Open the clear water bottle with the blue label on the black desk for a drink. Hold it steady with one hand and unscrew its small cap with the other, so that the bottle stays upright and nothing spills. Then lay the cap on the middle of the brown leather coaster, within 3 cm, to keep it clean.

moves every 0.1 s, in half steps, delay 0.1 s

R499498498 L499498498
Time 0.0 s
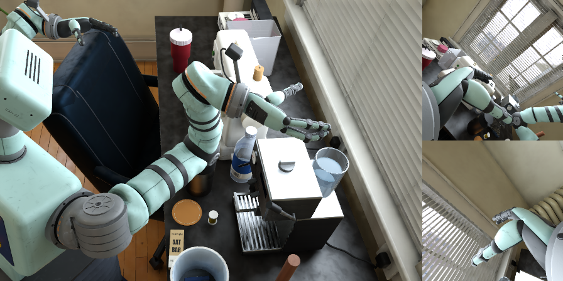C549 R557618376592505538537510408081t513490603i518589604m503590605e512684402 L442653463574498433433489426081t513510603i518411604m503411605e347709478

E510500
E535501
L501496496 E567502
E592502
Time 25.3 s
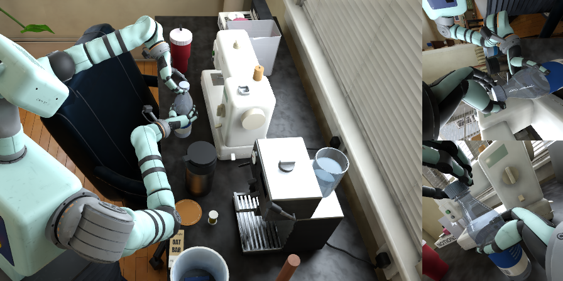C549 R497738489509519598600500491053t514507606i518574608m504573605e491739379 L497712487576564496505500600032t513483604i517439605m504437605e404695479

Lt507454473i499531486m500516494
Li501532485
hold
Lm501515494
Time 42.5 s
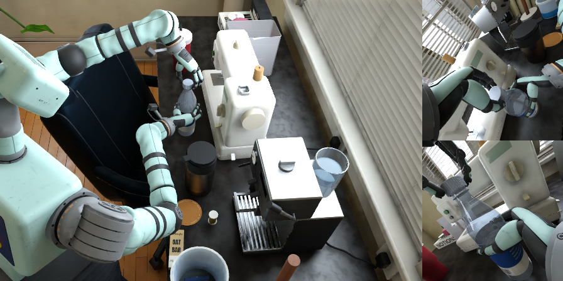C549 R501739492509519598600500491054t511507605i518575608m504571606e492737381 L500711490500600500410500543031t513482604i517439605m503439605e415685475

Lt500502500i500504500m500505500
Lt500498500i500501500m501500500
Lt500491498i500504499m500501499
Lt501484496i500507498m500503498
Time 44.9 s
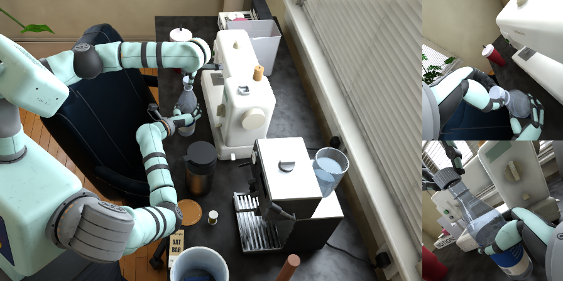C549 R501739492509519598600500491052t511508605i518573608m505572606e492737381 L500708490500600500526500403026t514480604i517441605m503441605e432672459

hold
L494496497
L493496498
hold
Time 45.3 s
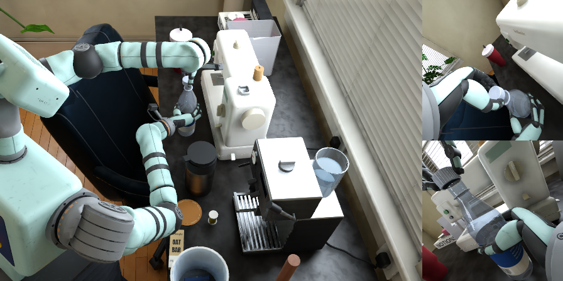C549 R501739492509519598600500491052t511508605i518573608m505572606e492737381 L500708490500600500526500403026t513480604i517441605m503441605e431672460

hold
hold
Re492504500
Re469516496
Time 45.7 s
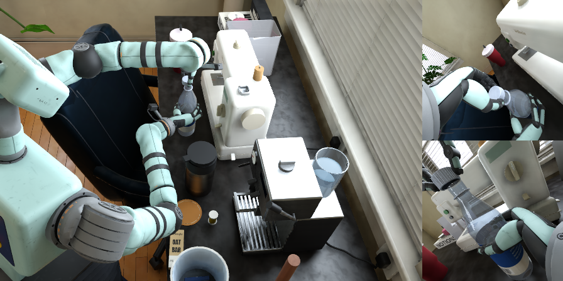C549 R501739492509519598600500491052t511508605i518573608m505572606e491737381 L500708490500600500526500403026t513480604i517441605m503441605e431672460

Re452522495
Re446520495
Re460512498
hold
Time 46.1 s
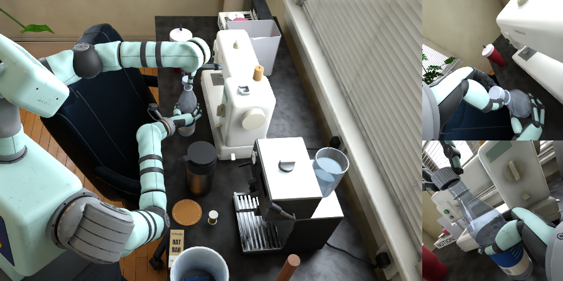C549 R501739492508519598600500491052t511508605i518573608m505572606e481742379 L500708490500600500526500403026t513480604i517441605m503441605e431672460

Lt502486497m500506498
hold
hold
Rt499521498i500489501m500493499 L496478496500506500500
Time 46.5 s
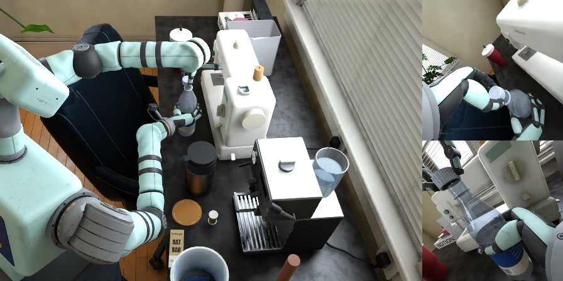C549 R501739492509519598600500491052t511508605i518573608m505572606e481742379 L500708490500600500526500403027t513480604i517441605m503441605e431672460

R499498499t500504500i500498500m500499500e513496505 L496460487501512499500
Rt500499500i500499500m500501500e518492505 L495458464501518499500
R499496499t500499500i500499500m500501500 L493464439502524496500
Rt499500501i500500501m500502500 L491480416503526494500e475478523
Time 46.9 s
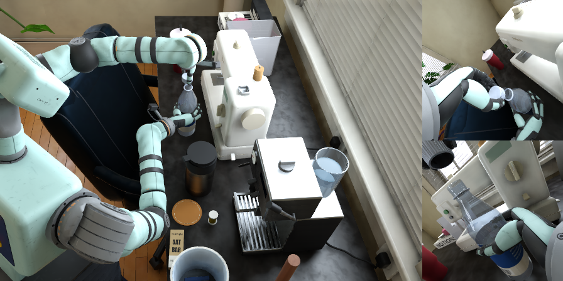C549 R501739492509519598600500491059t511503605i518576607m505574606e483741379 L500700483502600501512501401026t514480604i517441605m503441605e427668464

Rt500500501i500501501m500502500 L490500400503526494500e481468515
Rt500494500i500504499m500510499e508496503 L489510393502526493500e490472507
Rt501490498i500507498m499516499 L489514393500524494500
Rt502490497i499508497m499512499 L491514395500524494500
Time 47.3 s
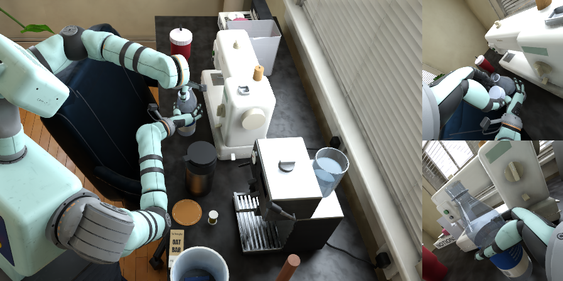C549 R501739492509519598600500491076t511494604i518581607m505584606e484741379 L498702461508600504492504400026t514480604i517441605m503441605e424662466

Rt502492498i499510497 L491516392502526493500
Rt501497499i500509497 L491516392502526493500
R497496497t500501500i500508497 L491516392502524493500t500485496m501506498e524484470
R498494489 L491514392502524493500e526490469
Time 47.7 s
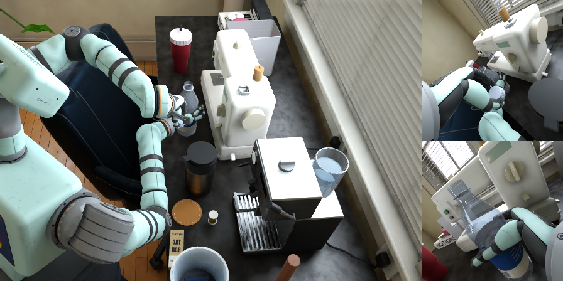C549 R501739492509519598600500491081t513488602i517592603m504590605e484741379 L496706437514599504474508404026t514480604i517441605m503441605e428659462

R497494479i500499500e516504488 L492514393503526494500e530500465
R496494469500502500500i500496501e525502483 L494520395503526494500e530492459
R492492461500506500500i500496501e522502483 L496524401503528494500e529488455
R482494462500516500500e505502493 L500538414501532499500e527518464
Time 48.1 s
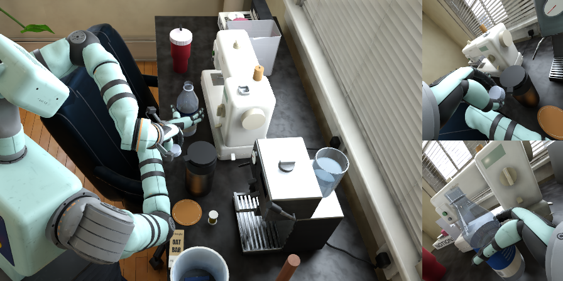C549 R500738485511519598599500489081t512489603i517590604m504590605e488742375 L495711414520598504455512411026t513480604i517441605m503441605e435656452

R473496465500524500500e487500509 L507554431500534503500
R469498472499528499500e476498519 L515568457501534507500
R471500477499530499500e462500521 L518576478501534510500
R475500482500526500500e458502519 L522580491501534513500
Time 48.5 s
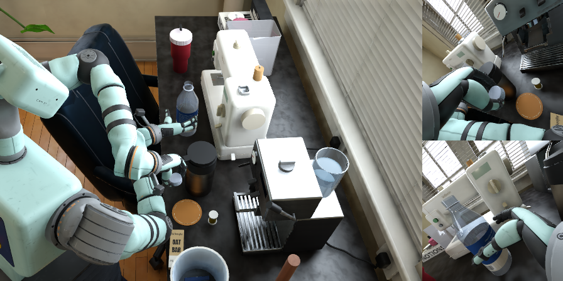C549 R495738478530519593595500469081t512490603i517589604m504590605e483743377 L498726403515599500433510426026t513480604i517441605m503441605e439671449

R478496485500520500500 L526582498501534513500
R488496490 L527584503502534511500
R496496496500504500500 L525582504502532511500e493556498
L521570502502528511500
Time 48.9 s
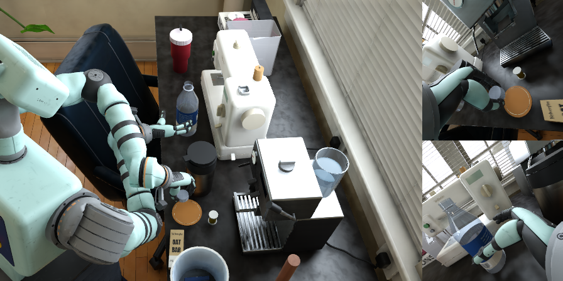C549 R492738476539519590592500461081t512490603i517589604m504590605e478743379 L504745403504600500416503446026t513480604i517441605m503441605e438686448

L515554502501522507500
L508528503500512503500
R497498500
L499500501
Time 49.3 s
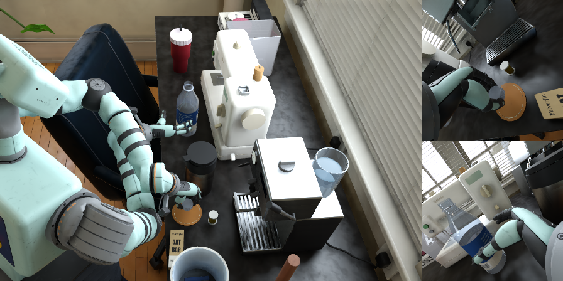C549 R493738476539519590592500461081t512490603i517589604m504590605e478743379 L506753403500600500411500455026t513480604i517441605m503441605e438690447

hold
L499498501500498500500
L499506501499490501500
L501514501498482504500
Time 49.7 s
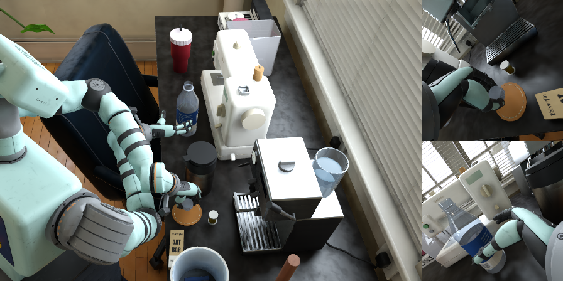C549 R492738476539519590592500461081t512490603i517589604m504590605e477743379 L506754404500600500412500452026t513480604i517441605m503441605e438691447

L503524503498476504500
L504530504500472503500
L503528503500478503500
L500524500499488501500
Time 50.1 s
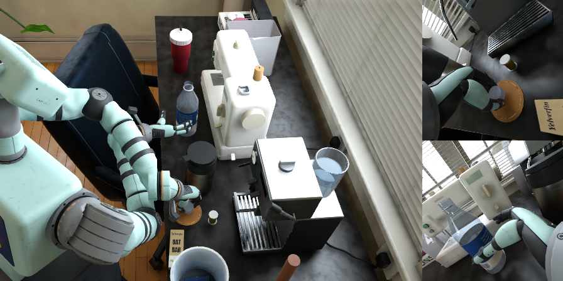C549 R493738476539519590592500461081t512490603i517589604m504590605e477743379 L507760404496600498423496437026t513480604i517441605m503441605e439695441

L499518499
L497510500500498500500t500489498i500507499m500504499
Lt500496500i500502500m500501500
L499498499t500501500i500499500m500499500
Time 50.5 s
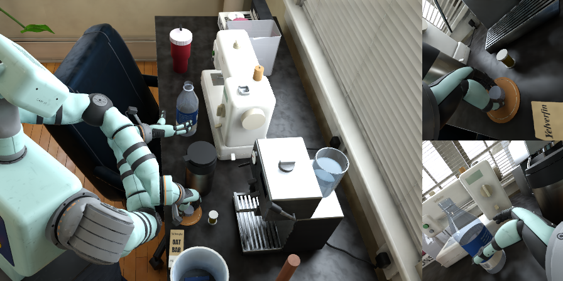C549 R492738476539519590592500461081t512490603i517589604m504590605e477743379 L507763404496600498424496435028t513481605i518441605m503441605e439697440

Lt500501500m500499500
Lt500501500i500498500m500498500
Lt500502500i500497500m500497500
Lt500505500i500495500m500495500
Li500495500
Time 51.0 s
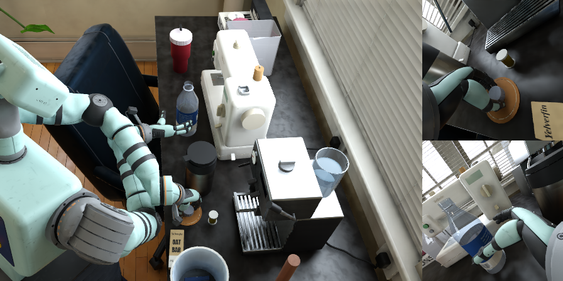C549 R492738476539519590592500461081t512490603i517589604m504590605e478743379 L507763404496600498424496435033t513483605i518438605m503438605e439697440

Li500495500m500497500
Li500496500
hold
Li500499500
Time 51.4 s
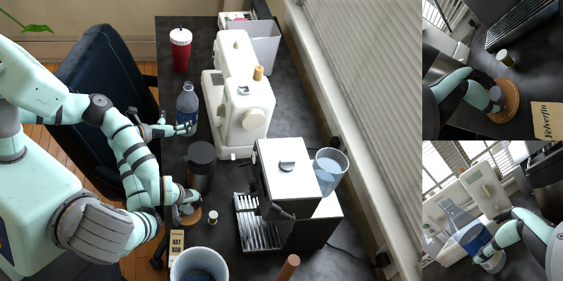C549 R492738476539519590592500461081t512490603i517589604m504590605e478743379 L507763404496600498424496435042t513487605i518432605m503434605e439697440

L497498500i500501500
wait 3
Li500501500
L499488499
L499470499
L497448500500502500500i500501500m500499500
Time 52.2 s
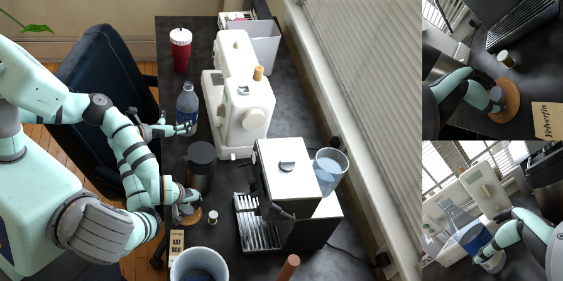C549 R493738476539519590592500461081t512490603i517589604m504590605e478743379 L507761404496600498424496435041t513487605i518433605m503434605e439696441

L497430500503504500500e504460516
L496418498504510499500t500501500i500499500e508434517
L494410497504516499500i500499500e505418520
L493404498507522499500t500502500m500499500e498426521
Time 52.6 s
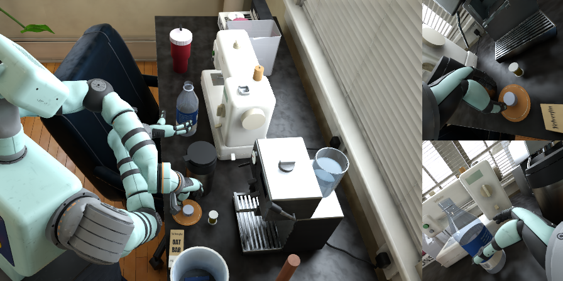C549 R492738476539519590592500461081t512490603i517589604m504590605e478743379 L507744404497600500419498441042t513488605i518433605m503433605e440682445

L492398497510528499500e492436524
L490396495510532499500t500502500i500499500m500498500e488442525
L489396497510534499500
L488402505510534496500i500498500m500498500
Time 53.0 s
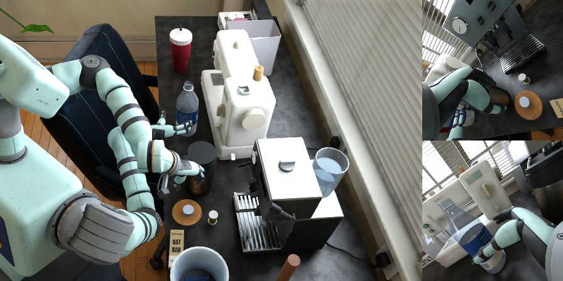C549 R492738476539519590592500461081t512490603i517589604m504590605e478743379 L505721404500600508408503462045t513490605i518432605m503432605e438668450

L487414512510534496500t500501500
L485426525511534498500t500501500
L481438539511534498500t500501500
L478454553510534499500t500502500i500499500m500499500
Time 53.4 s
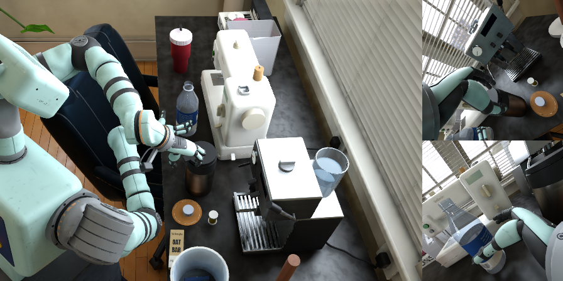C549 R492738476539519590592500461081t512490603i517589604m504590605e478743379 L502705410506598516401508488047t513491605i518431605m503430605e431662459

L476468565510534499500t500501500
L475478574511534498500t500501500i500499500m500499500
L474484581511534498500i500499500
L473486584510532499500t500501500i500499500m500499500
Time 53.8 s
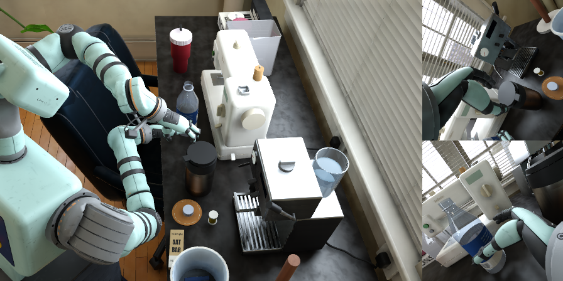C549 R492738477539519590592500461081t512490603i517589604m504590605e478743379 L497699427513597522402510515049t513492605i518430605m503430605e417666473

L473488584511532498500i500499500
L473488584511534498500t500502500i500499500m500498500
L473488584511534498500i500499500
L473488584511534498500i500498500
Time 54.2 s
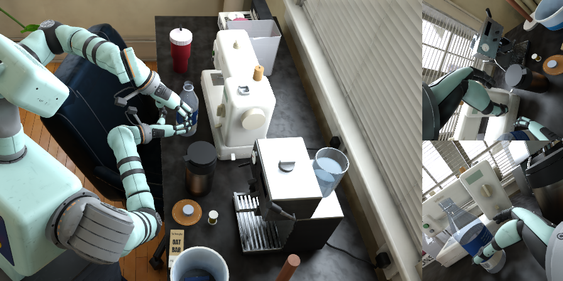C549 R492738477539519590592500461081t512490603i517589604m504590605e478743379 L492697446521594525409510541052t513493605i518429605m503428605e401672483

L473488584511534498500i500499500
L476490584511534498500t500501500i500499500m500499500
L479492581511534498500e467530508
L485498579511534498500t500501500i500499500
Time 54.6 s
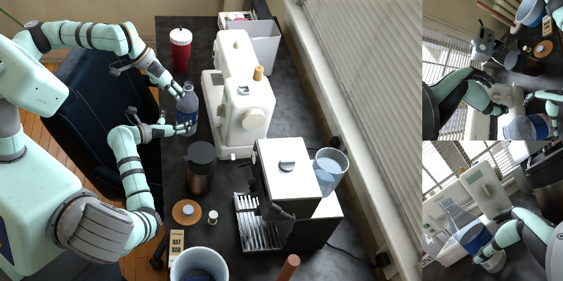C549 R492738477539519590592500461081t512490603i517589604m504590605e478743379 L487695465530592525423508564054t513494605i518427605m503427605e390677487

L492504575511534498500
L502514571511534498500
L514526566513534496500
L520532555511530498500
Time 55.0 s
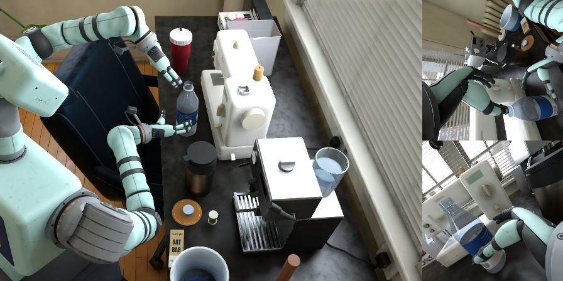C549 R492738477539519590592500461081t512490603i517589604m504590605e477743379 L488699482539589523443504582055t513494605i518427605m503427605e392683486

L519528542510524499500
L514518525509516498500
L507506507
L501498499503502500500
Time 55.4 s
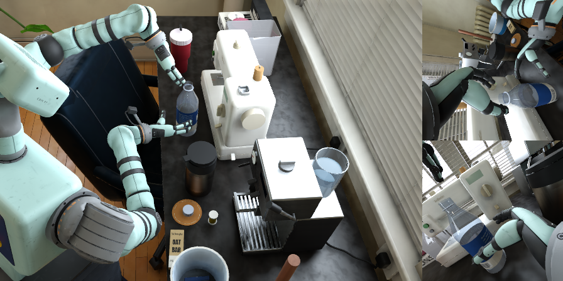C549 R492738477539519590592500461081t512490603i517589604m504590605e477743379 L491704489543587522454500589055t513494605i518427605m503427605e397685484

hold
hold
L510508496501498499500t500499500i500502500m500501500
L523522495503498494500t500492500i500507500m500503500
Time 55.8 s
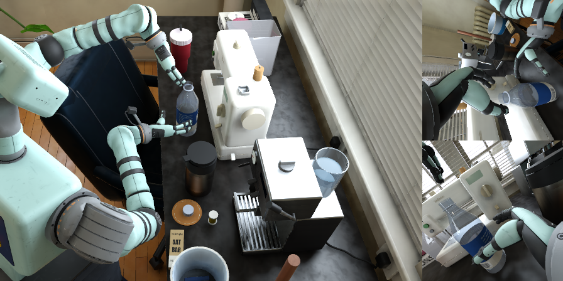C549 R492738477539519590592500461081t512490603i517589604m504590605e477743379 L492705488544587522455500589055t513494605i518427605m503427605e398685484

L530532497503500494500t500500499i500501500m501500500
L528536498503500494500t500493500i500505500m500503500
L521534500t500501500i500499500m500502500
L514528501t500499500i500501500
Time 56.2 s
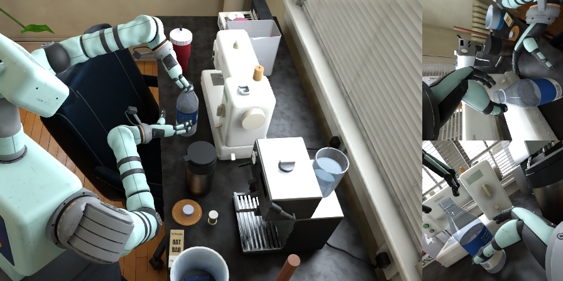C549 R492738477539519590592500461081t512490603i517589604m504590605e477743379 L498713489547585524455500589046t513489605i518432605m503430605e402690481

L508522500501500499500t500501500i500499500m500501500
L504516499
L501506499
hold
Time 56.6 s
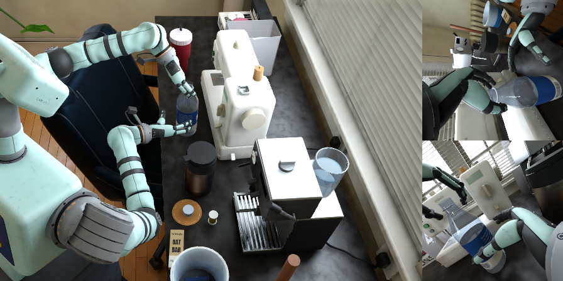C549 R492738477539519590592500461081t512490603i517589604m504590605e477743379 L500717489547585524455500589047t513490605i518431605m503431605e403693480

hold
Lt500497500i500503500m500503500
Lt500495500i500505500m500505500
Li500505500m500505500
Lt500496500i500505500m500505500
Lt500496500i500505500m500505500
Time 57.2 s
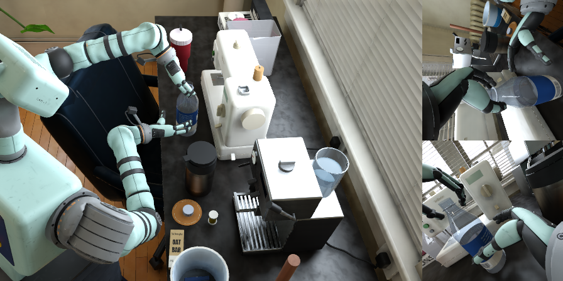C549 R492738477539519590592500461081t512490603i517589604m504590605e477743379 L500717489547585524455500589038t513486605i518436605m503436605e403693480

Lt500496500i500505500m500505500
Lt500495500i500505500m500505500
Lt500495500i500505500m500505500
Lt500498500i500505500m500505500
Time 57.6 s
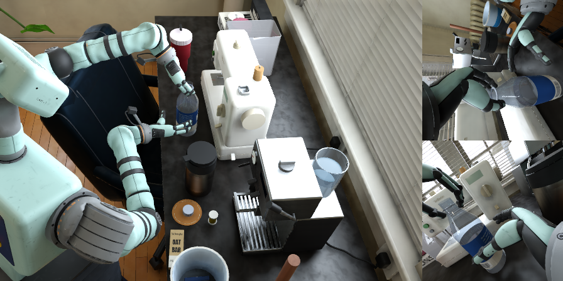C549 R492738477539519590592500461081t512490603i517589604m504590605e477743379 L500717489547585524455500589027t513482605i518442605m503442605e403692480

Lt500501500i500500499m500505500
L500498497t500494498i500504499m500501499
Lt501483496i499509498m500503499
Lt502475492i499514496m500506497
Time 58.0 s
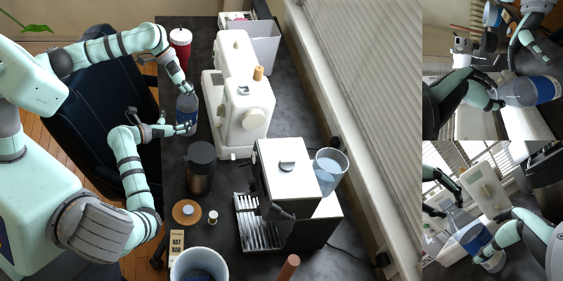C549 R492738477539519590592500461081t512490603i517589604m504590605e477743379 L500717489547585524455500589024t513481605i518443605m503444605e403693480

Lt502474492i499516495m500507497
Lm501508497
hold
hold
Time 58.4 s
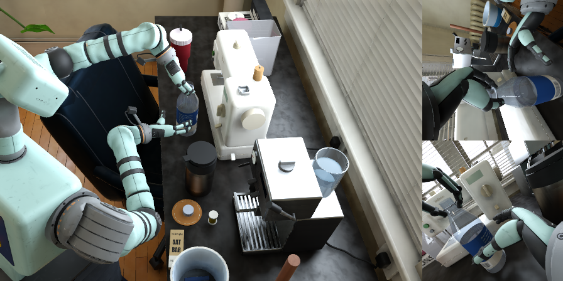C549 R492738477539519590592500461081t512490603i517589604m504590605e477743379 L500717489547585524454500589022t513479604i517444605m503444605e403692480

L500484497
L500468497
L499448496500498500500
L498430491500496500500
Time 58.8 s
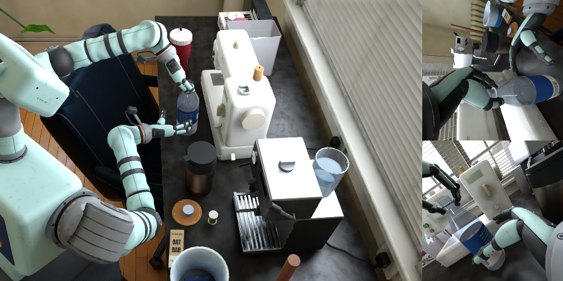C549 R492739477539520590592500461081t512490603i517589604m504590605e477743379 L500713490547585524454500589020t513477604i517444605m504445605e403689481

L498420489501492499500
L499416487501490499500
L501412489500488500500
L502408487500486500500
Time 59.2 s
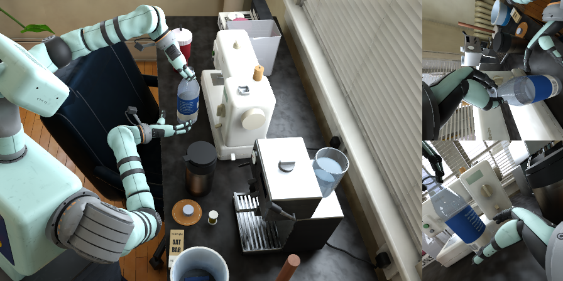C549 R492738477539519590592500461081t512490603i517589604m504590605e477743379 L500696488545585528449499586019t513476604i517445605m504445605e404680482

L502406487500486500500
L501406486499486499500e510438493
L501408477499486499500t501479492i500516494m500508496e510442491
L506414465501484499500e510444488
